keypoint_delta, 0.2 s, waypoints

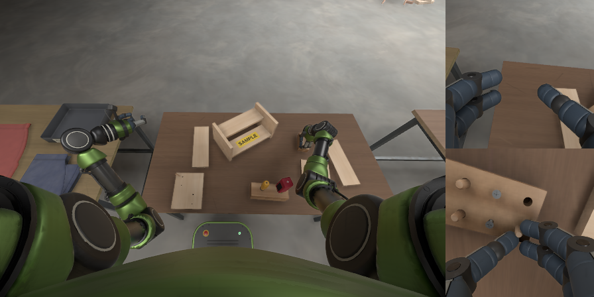R 489 855 514, 4 100 -5, 15 -6 -99, 0, tips 0 -10 145, 12 9 147, -12 6 146. L -369 530 452, 0 51 86, 100 0 0, 35, tips 0 27 146, 12 -26 147, -12 -26 147. Base. Head 0 60. Camera 909, 0 87 50, 100 0 0

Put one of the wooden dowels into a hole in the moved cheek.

R500499500500500504501500496t500504498i500494498m500499500 L500500500t500500500i500500500m500500500 B500500500 E499500
